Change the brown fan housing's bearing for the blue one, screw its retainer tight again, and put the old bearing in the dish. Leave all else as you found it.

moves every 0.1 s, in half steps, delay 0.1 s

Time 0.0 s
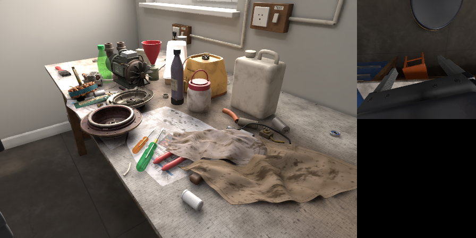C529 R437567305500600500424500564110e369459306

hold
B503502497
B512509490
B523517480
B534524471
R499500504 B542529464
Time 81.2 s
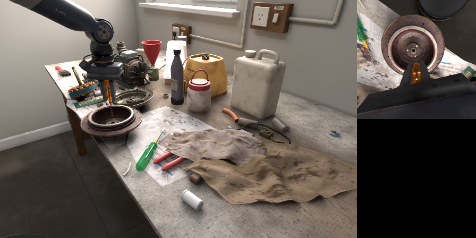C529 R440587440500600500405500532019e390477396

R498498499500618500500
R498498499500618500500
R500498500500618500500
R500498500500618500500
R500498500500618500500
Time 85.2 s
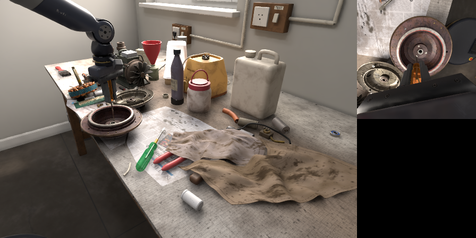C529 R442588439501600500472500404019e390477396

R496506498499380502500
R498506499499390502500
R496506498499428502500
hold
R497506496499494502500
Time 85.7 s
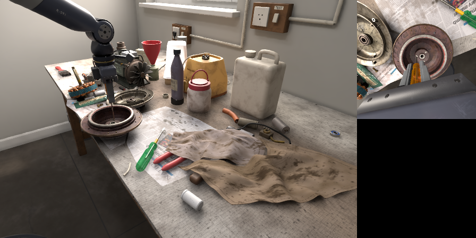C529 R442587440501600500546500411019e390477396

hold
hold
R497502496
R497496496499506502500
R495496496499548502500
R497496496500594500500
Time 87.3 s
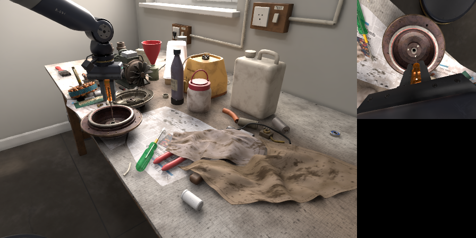C529 R441587439500600500401500510019e390477396

R497498501500618500500
R500500500500618500500
R500500500500618500500
R500498500500618500500
R500496500500616500500
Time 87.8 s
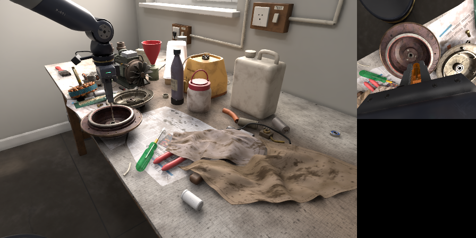C529 R441587440499600500477500597019e390477396

R501498498500618500500
R501498498500618500500
R501498498498618499500
R501498498498618499500
R501498498501620498500
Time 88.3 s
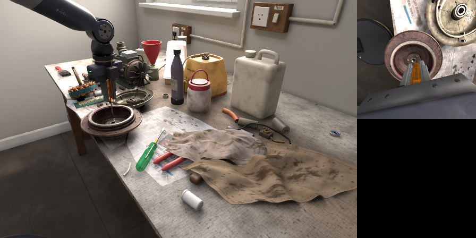C529 R441587440499600500569501572019e390477396

R501498498501618498500
R502498496500618500500
R500498496500618500500
R500500496500610500500
R499504497500570500500
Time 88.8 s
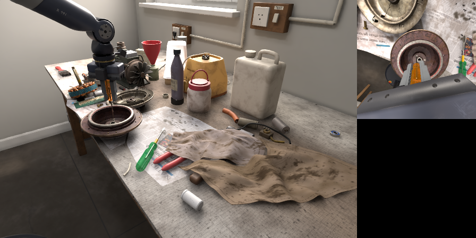C529 R441587440500600500591500459019e390477396

R499508497500516500500
R499506497500454500500
R498506499500404500500
R498506499500384500500
R497506501500380500500
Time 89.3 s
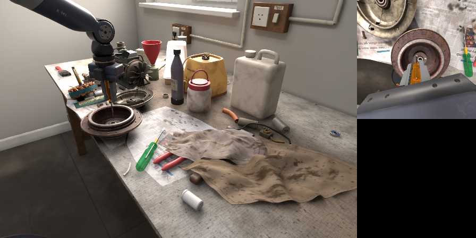C529 R441587440500600500599500484019e391477396

R497506501500380500500
R497506501502378501500
R497506501502378501500
R496508500502378501500
R496508500502380501500
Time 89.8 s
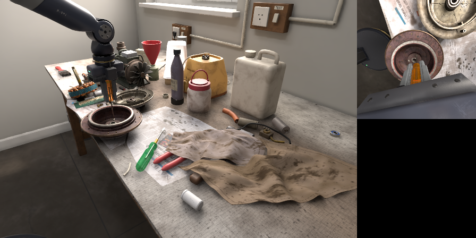C529 R441587440500600499566501575019e390477396

R496506500502380501500
R496506498501380503500
R496506498501380503500
R495506496501378503500
R495506496501378503500
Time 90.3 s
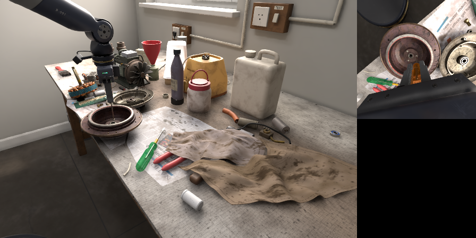C529 R441587440500600499452501588019e390477396

R497506496501378503500
R497506496499380502500
R496506498499380502500
R497506496499378502500
R497506496501378503500
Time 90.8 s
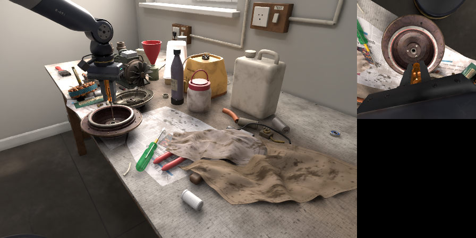C529 R441587439501600499400500494019e390477396

R499508497501380503500
R499508497500378500500
R498506499500380500500
R498506499500380500500
R498506499499378502500
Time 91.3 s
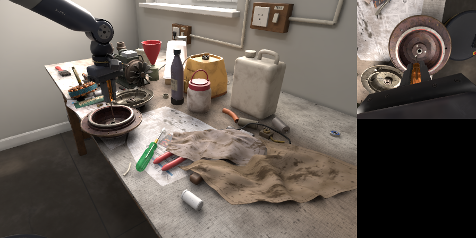C529 R441587439500600500461500408019e390477396

R498506499501378503500
R498506499501388503500
R498506499502430501500
R498508499500474500500
hold
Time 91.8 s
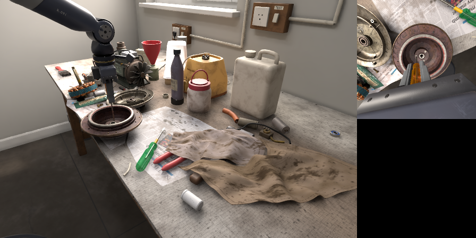C529 R442587439500600500544500410019e390477396

hold
R496502498502498501500
R496496498502506501500
R496496498500548500500
R497496496500594500500
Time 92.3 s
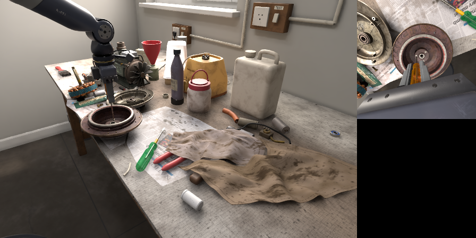C529 R441587439500600500544500410019e390477396

R497498496500614500500
R497498496500618500500
R496498498500618500500
R498498499500616500500
R499498497500618500500
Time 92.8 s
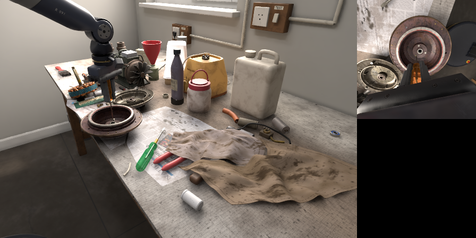C529 R441587439500600500438500421019e390476396

R497498496500618500500
R496498498500620500500
R497498501500618500500
R500498500500616500500
R498498499500620500500
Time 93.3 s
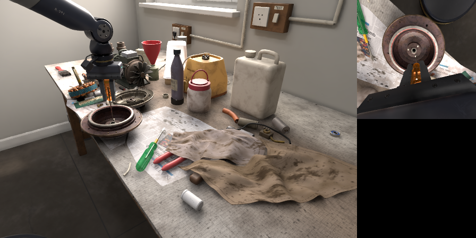C529 R440587439500600500400500510019e390476396

R498498499500620500500
R500498500500616500500
R500500500500618500500
R500500500500618500500
R500498500500618500500
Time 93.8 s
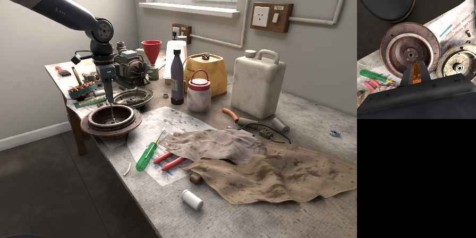C529 R441587440500600499466500594019e390477396

R500498500500618500500
R501498498501618498500
R503498499501618498500
R501496498500618500500
R501498498500618500500
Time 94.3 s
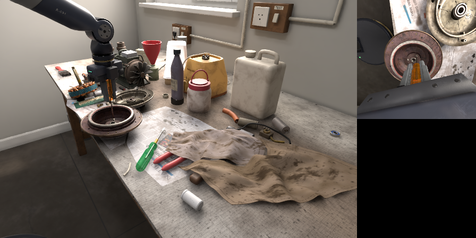C529 R441587440500600500578500563019e390477396

R501498498500618500500
R502498496500618500500
R500498496500616500500
R500500496498608499500
R499504497498570499500
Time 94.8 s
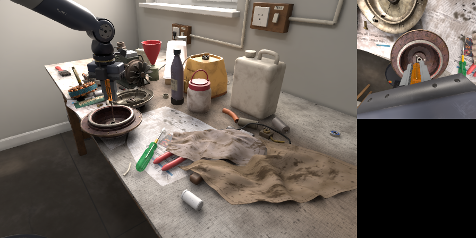C529 R441587440499600500591501459019e390477396

R498508499500516500500
R498506499500454500500
R497506501502406501500
R497506501502384501500
R497506501502380501500
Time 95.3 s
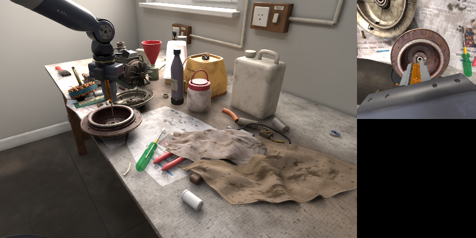C529 R442587440500600499599500484019e390477396

R496506500502380501500
R496506500502380501500
R496506500502380501500
R496508500501378503500
R494508499501378503500
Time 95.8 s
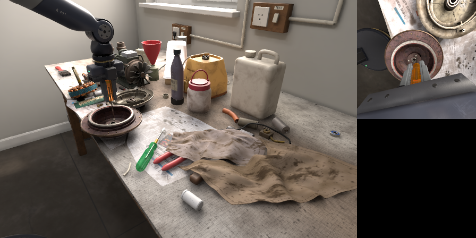C529 R441587440501600499558500582019e390477396

R494506499501378503500
R494506499501380503500
R495506497501380503500
R495506497501378503500
R495506496501378503500
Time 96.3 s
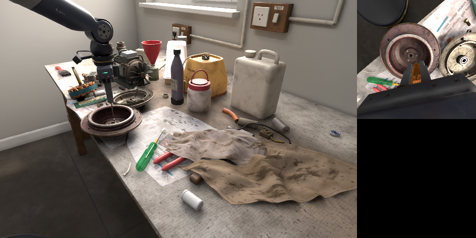C529 R441587440501600500451501587019e390477396

R495506496499380502500
R497506496499380502500
R497506496499378502500
R497506496499380502500
R497506496499378502500
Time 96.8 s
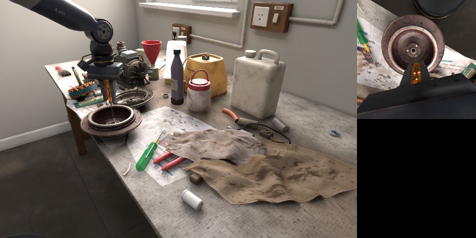C529 R441587439501600500400501506019e390477396

R499506497499380502500
R499506497501380503500
R499506497501378503500
R499506497500380500500
R498506499500380500500
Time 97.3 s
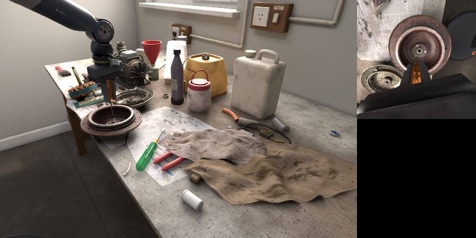C529 R441587439500600500462500408019e390477396

R498506499500378500500
R500506500502388501500
R498506499501430503500
R498506499500474500500
hold
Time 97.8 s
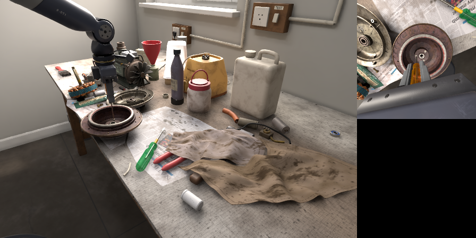C529 R442587439500600500544500410019e391477396

hold
hold
R498500499
R498496499502508501500
R497496496502548501500
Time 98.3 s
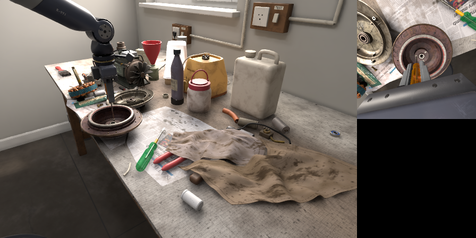C529 R442587439500600500546499411019e390477396

R497496496500592500500
R497498496500612500500
R497498496500618500500
R497498496499618502500
R496498498499616502500
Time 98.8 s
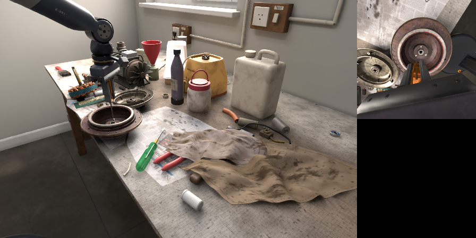C529 R441587439500600500457500410019e390476395

R498498499500618500500
R498498499500620500500
R496498498500620500500
R496498498498618499500
R497498501498618499500
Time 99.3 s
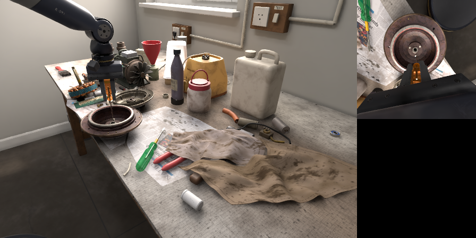C529 R441587439500600500401500488019e390476395

R499500502500618500500
R500500500500618500500
R500498500500618500500
R500498500500618500500
R500498500500620500500
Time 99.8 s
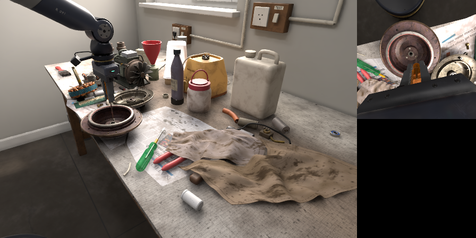C529 R441587440499600499445500584019e390477396

R501498498501618498500
R501498498501616498500
R501498498500618500500
R501498498500618500500
R501498498500618500500
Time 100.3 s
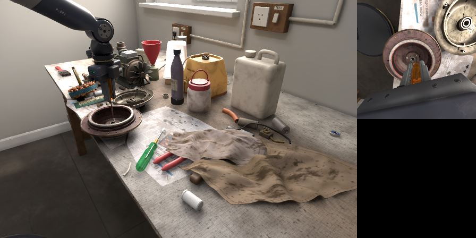C529 R441587440499600500562501579019e390477396

R501498498500618500500
R501498498500618500500
R499498497500618500500
R500498496500618500500
R500498496498610499500
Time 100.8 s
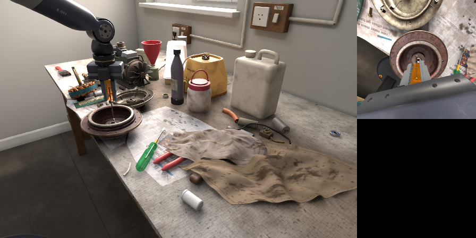C529 R441587440499600500598501479019e390477396

R499504497498568499500
R498508499500516500500
R498506499500454500500
R498506499500406500500
R497506501502386501500
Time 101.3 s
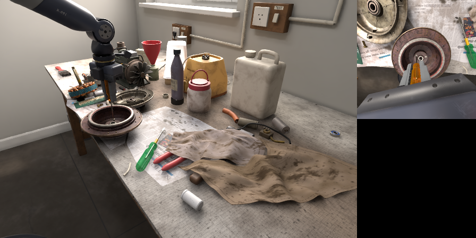C529 R441587440500600499593500463019e390477396

R497506501502380501500
R497506501502380501500
R495506502502380501500
R495506502502380501500
R496506500501378503500
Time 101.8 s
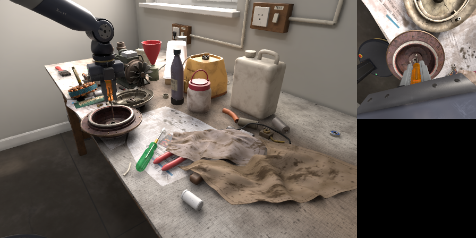C529 R441587440500600499574500567019e390477396

R496506498501380503500
R496506498501380503500
R496506498502378501500
R496506498501380503500
R496508498501380503500
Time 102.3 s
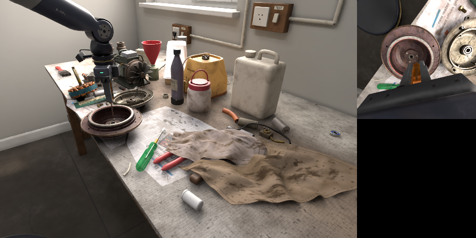C529 R441587440501600499472501596019e390477396

R497508496501378503500
R497508496502380501500
R497508496501380503500
R497508496501380503500
R497508496501378503500
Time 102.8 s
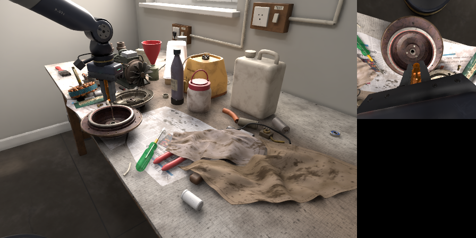C529 R441587439500600499404501528019e390477396

R497508496502378501500
R496508498499380502500
R498508499499380502500
R498508499499380502500
R498508499501380503500
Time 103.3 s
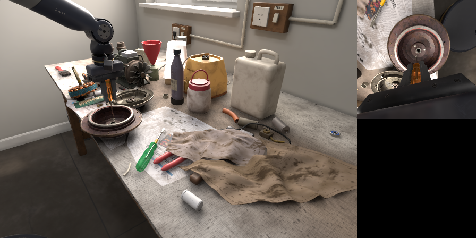C529 R441587439501600499434500425019e390477396

R498508499501378503500
R496506498501380503500
R496506498502388501500
R496506498502430501500
R496506498499472502500
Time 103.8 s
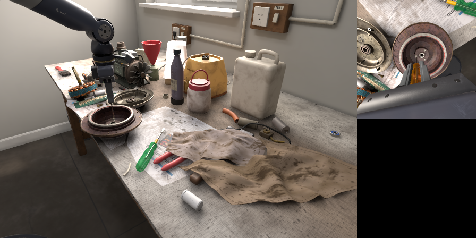C529 R442587439501600500536500407019e390477396

hold
hold
R496500498
R496496498501508503500
R497494496502548501500
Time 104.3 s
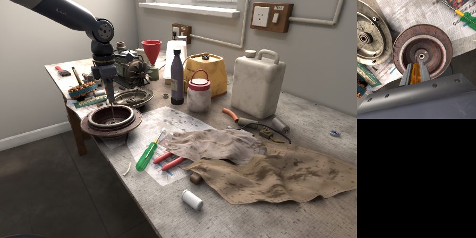C529 R441587439500600500546500411019e390477396

R499496497500594500500
R497498496500614500500
R497498496500618500500
R497498496500618500500
R496498498499618502500
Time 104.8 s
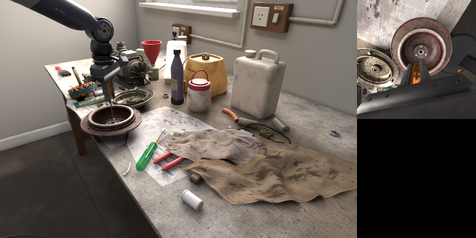C529 R441586439500600500467500405019e390476395

R496498498499618502500
R498498499498618499500
R498500499498618499500
R497500501500618500500
R497498501500620500500
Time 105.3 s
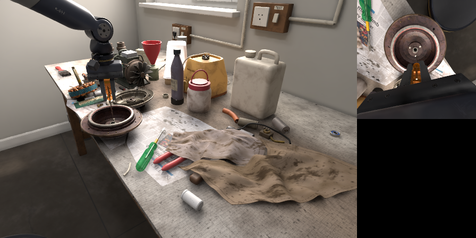C529 R441587439500600500400500499019e390476396

R498498499500618500500
R498498499500618500500
R500498500500618500500
R500498500500616500500
R500500500500618500500
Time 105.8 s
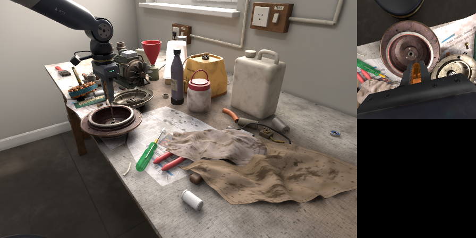C529 R440586440499600500446500584019e390476396

R501500498500618500500
R501498498500618500500
R501498498500618500500
R501498498500618500500
R501498498498618499500
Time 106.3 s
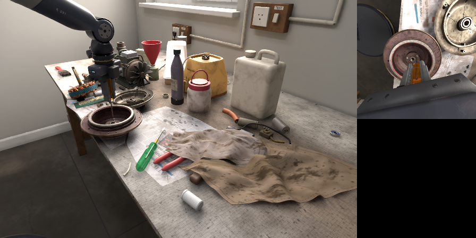C529 R441587440499600500561501579019e390477396

R501498498498618499500
R501498498501618498500
R502498496501618498500
R500496496500618500500
R499498497500610500500
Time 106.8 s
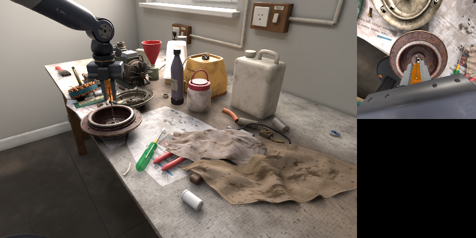C529 R441587440500600500598500479019e390477396

R499504497500570500500
R499510497500516500500
R499506497500454500500
R498506499500406500500
R498506499500384500500
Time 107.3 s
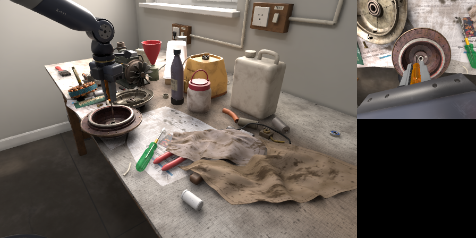C529 R441587440500600500589501454019e390477396

R498506499500380500500
R497506501500378500500
R496506500500380500500
R496506500502380501500
R496506498502378501500
